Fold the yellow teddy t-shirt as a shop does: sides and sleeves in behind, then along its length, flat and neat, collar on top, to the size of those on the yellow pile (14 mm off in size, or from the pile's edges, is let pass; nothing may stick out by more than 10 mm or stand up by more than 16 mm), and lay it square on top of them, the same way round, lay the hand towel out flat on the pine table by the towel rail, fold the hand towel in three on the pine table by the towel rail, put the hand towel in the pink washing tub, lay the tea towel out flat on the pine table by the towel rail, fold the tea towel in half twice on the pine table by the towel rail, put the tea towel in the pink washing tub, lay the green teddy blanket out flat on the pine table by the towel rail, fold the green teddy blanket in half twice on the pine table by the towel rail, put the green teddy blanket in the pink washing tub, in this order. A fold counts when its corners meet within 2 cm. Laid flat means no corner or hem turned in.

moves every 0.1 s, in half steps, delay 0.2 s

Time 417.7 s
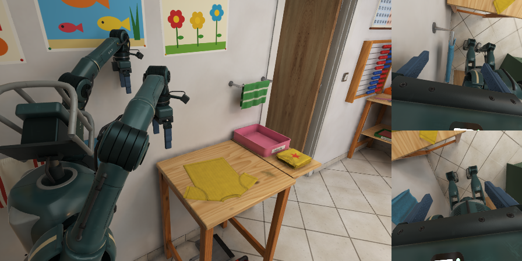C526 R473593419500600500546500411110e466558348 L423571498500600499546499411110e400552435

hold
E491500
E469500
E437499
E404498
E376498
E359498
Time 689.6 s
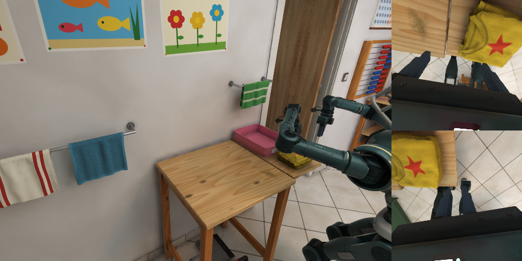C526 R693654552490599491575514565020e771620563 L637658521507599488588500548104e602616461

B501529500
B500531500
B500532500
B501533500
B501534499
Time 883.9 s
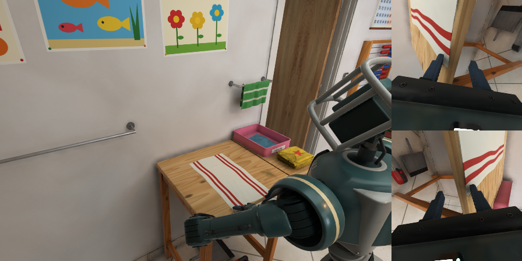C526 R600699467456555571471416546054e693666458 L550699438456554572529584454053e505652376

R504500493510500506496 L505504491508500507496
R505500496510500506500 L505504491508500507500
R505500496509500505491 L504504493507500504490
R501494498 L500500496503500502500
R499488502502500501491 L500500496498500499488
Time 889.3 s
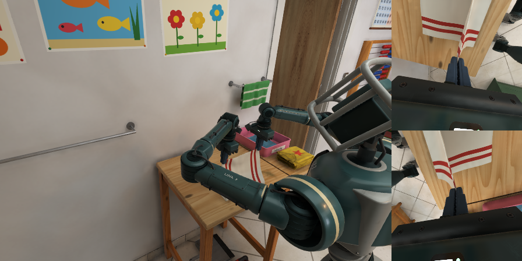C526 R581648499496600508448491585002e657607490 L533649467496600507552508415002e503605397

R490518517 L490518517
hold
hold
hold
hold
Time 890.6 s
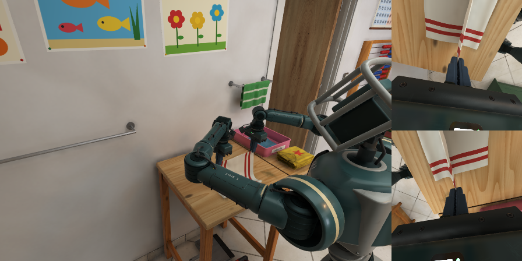C526 R578653504496600506448493585002e654609490 L530654472496600506552507415002e504607400

R529460452503500502500 L530462450503500502500
R528464454503500502500 L529466452503500502500
R527474455503500502500 L528476454
R527482455503500502500 L528482454502500501500
R528484458 L528484454503500502500
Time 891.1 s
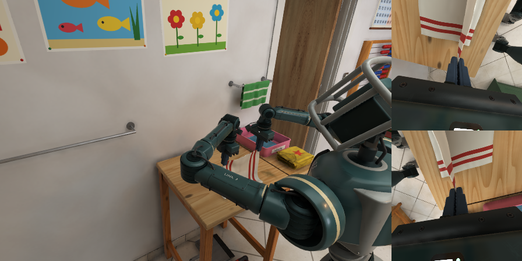C526 R583645495494599509448489585002e660607490 L536647463494599509552511415002e501603395

R523490465502500501500 L524492461
R504520493500500500500 L504522493
R483552525497500498500e490520501 L483554527497500498500
R468568549493500496500e474524501 L469568551495500497500
R462566559495500497500e468522499 L462564559495500497500
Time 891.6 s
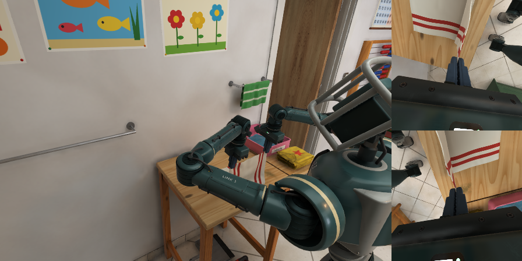C526 R588645487493599511448487584002e664608490 L541647454493599511552513416002e499604392

R462564559495500497500 L461562561495500497500
R461560561495500497500 L461562561495500497500
R461562561495498497500 L463564562497500498500e524520533
R461564561495498497500 L461564561497500498500
R460566558496500500500 L461562561495500497500
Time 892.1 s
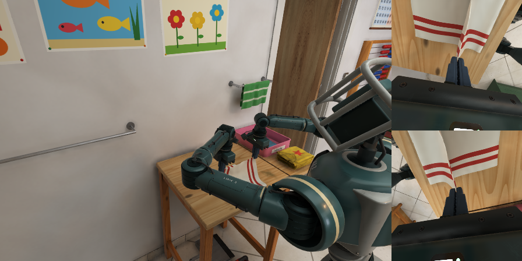C526 R579661501497600506448493585002e656613490 L533663468496600505552506415002e503612398

R461562556496500500500 L462562559496500495500
R467554550497500498500 L469554551
R471542544 L474542543500500500500
R472536539500500500500 L475534538
R473534537500500500500 L477532535498500499500
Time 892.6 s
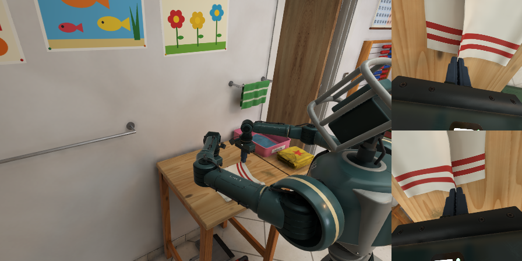C526 R570678516499600500447499585002e639620485 L523680484500600501553501415002e513619409

R484522523 L487520522
hold
R499498502
L500498500
hold
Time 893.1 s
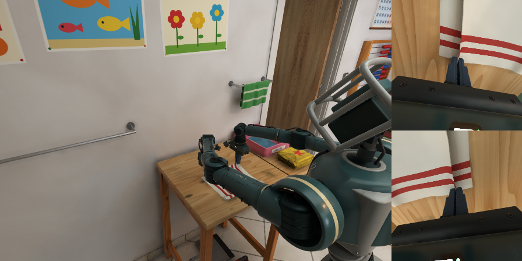C526 R565685523500600500447500585002e626622479 L518686490501600500553499415002e522622416

R500500500
hold
hold
R497506505502500501500 L497504505503500502500
R494510510503500502500 L494510510505500503500
R493512512505500503500 L491512511505500503500
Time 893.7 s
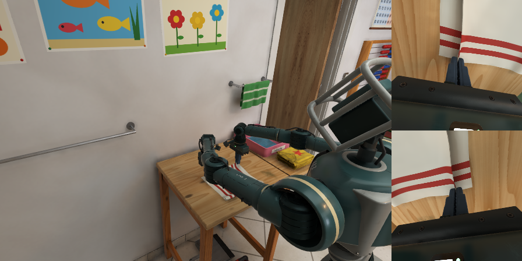C526 R565685523500600501448499585002e626622479 L518686491500600500553500415002e522622416

R493512512507500504500 L493510512505500503500
R494512510505500503500 L495510509505500503500
R495512509505500503500 L496512507505500503500
R494512506 L496512507505500503500
R497510505503500502500 L497510505503500502500
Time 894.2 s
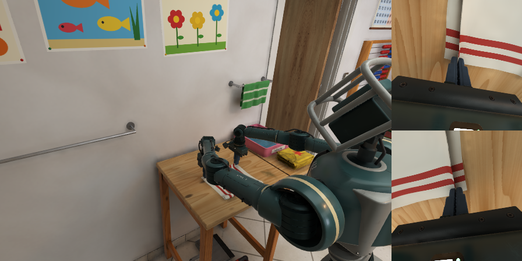C526 R563688526497600505448494585002e624623478 L517689493497600505553506415002e523623417

R498506503 L498506503
hold
hold
hold
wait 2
R500498500500500500510 L500500500500500500510
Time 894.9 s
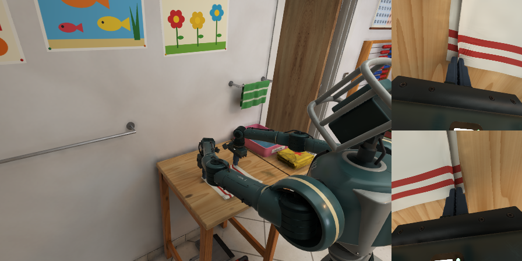C526 R562689527496600507448491585002e624625477 L516691494496600507552508415002e523624416

R499498502500500500520 L499498502500500500520
L498498503
R499498502500500500517 L500496504500500500517
R499492502 L498492503
R499486502500500500513 L499486502502500501513
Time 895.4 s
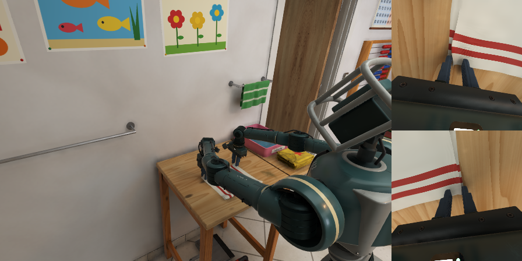C526 R562689527496600507448492585026e623624477 L516691495496600507552508415026e524624417

R497484501 L499484502
R500484500500500500510 L497484501500500500510
R507484492498500499500 L503482495498500499500
R513480487497500498508 L511480486497500498508
R513478482497500498500e531486519 L513480482495500497500
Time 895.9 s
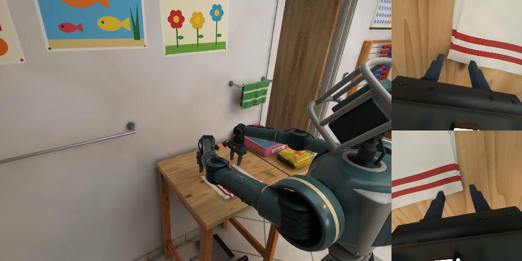C526 R562686527496600507448492585052e623623477 L515687495496600508552509415052e523623417

R516480477495500497500 L513480478495500497500
R523484465491500495500 L522482467493500496500
R529486456490500494500 L528486458490500494500
R521490468 L520490470e483492490
L509496489497500498500e495492497
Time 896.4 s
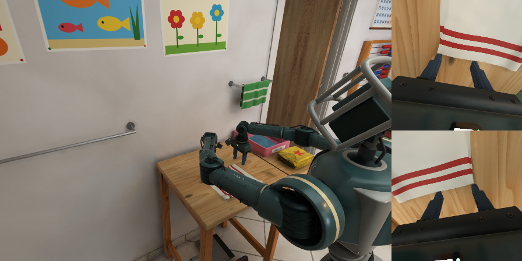C526 R568680519499600501447499585060e635620484 L521681487499600502553502415060e516620412

R501502498498500499500
hold
R500500500
hold
hold
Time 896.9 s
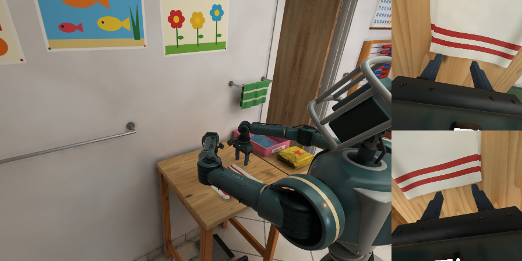C526 R569680518500600500447500585060e636621484 L522681486500600500553500415060e516619411

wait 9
R494502475498514499500 L495502504499514502500
R488502451498528499500 L491502507499528502500
R485502440498534499500 L490502508499534502500
R487502441496536500500 L490502508499534502500
R486502442496534500500e502502501 L491502507499534502500
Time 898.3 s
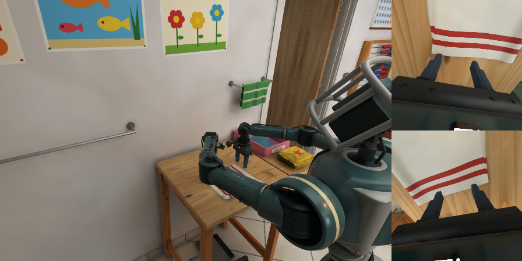C526 R567680509500600499462501593060e637622484 L520681487499600499538500407060e517619413

R486502442496534500500 L490502505499534502500
R484502441497534498500 L489500507499534502500
R485502440497534498500 L490500508499534502500
R485502440497534501500 L490502508499534502500
R486502442497534501497 L490502508499534502497
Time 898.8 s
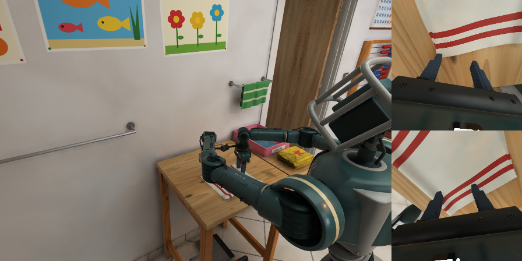C526 R563680495500600495490505599060e637623484 L518682489498600499510499400060e519619415

R486502442496534500497 L490502508501534503500
R483502443496534500500 L490502508501534503500
R476502451497534501500 L490504505499534502500
R469504463496534502500 L492504505500534500500
R466504468496534502500 L494506506500534500500e506494501
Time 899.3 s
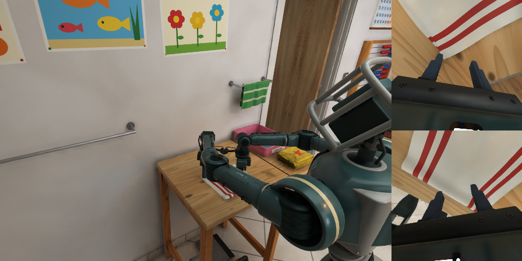C526 R559681479498600492522509597057e636626483 L515682491496600499478498403057e522619417

R464504467496534502500 L492506505501534503500
R464502467496534502500 L492504505501534503500
R466504468496534502500 L493506503499532502500
R465504469498534503500e479502488 L493506503499532502500
R465502469498534503500 L493504503500534500500
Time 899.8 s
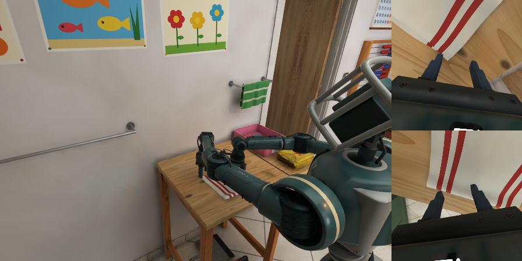C526 R549682470493599489551513585057e629628479 L513684492495600500448498414057e524619418

R464502467498534503500 L492504505502534501500
R466504468498534503500 L494504506501534503500
R466504468497534505500 L494506506499534502500
R466502470495530504500 L494504506500532500500
R481502481497518501500 L495502501500520500500
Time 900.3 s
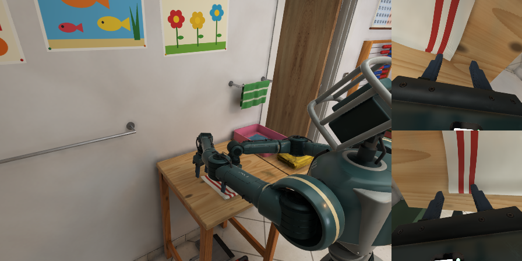C526 R540683462487599490575517564057e623630475 L512685493494600502424497435057e525620418

R492500493
R500500500
hold
hold
hold
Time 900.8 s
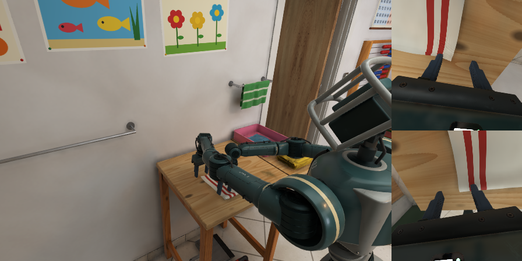C526 R536683458485598489582519555057e620631473 L511685493495600502417497445057e526620419

R496518491500502500500 L498518503
R494532482 L497532505
R495530485 L499530502500502500500
R498516496 L497516501
R500510500 L500510500
R502510501 L502510501
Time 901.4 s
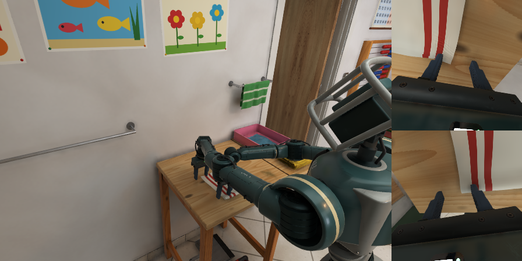C526 R536688456485598489582519554057e619633471 L511690494495600502417497445057e529623420

R502510501 L500510500
R500508500 L500510500
R500506500
hold
R500500500
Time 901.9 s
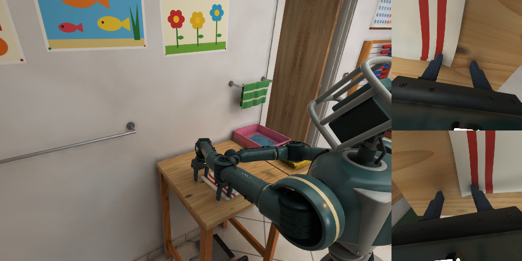C526 R536690456485598489582519554057e619634471 L510693494495600502416497445057e531624421

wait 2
R500502500 L500502500
hold
R500504500 L500504500
L500504500
R500504500
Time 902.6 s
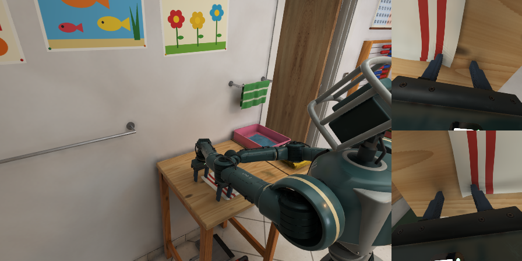C526 R536691456485598489582519554057e619635470 L510693494495600502416497445057e531624421

L500504500
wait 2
R519504492500488500500 L502504480500488500500
R538504483500476500500e527500521 L506504459500474500500
R547504479501470498500 L506504443497468501500e421494445
R551504477502466497500 L510504441496466500500
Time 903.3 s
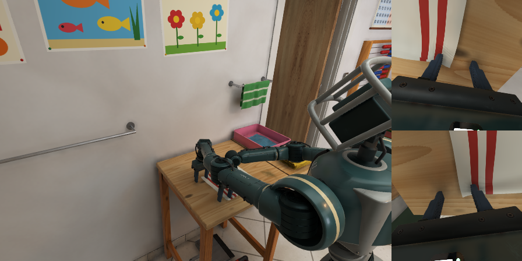C526 R538691455485598489579518559056e620635471 L511693492495600503420497440057e527625419

R554504481500464496500 L513504440497466498500
R555504486499464497500 L516504442498464499500
R555504491501466498500 L519504441498464499500
R555504491502466497500 L522504441497466498500
R554504495502466497500 L524504444497466498500
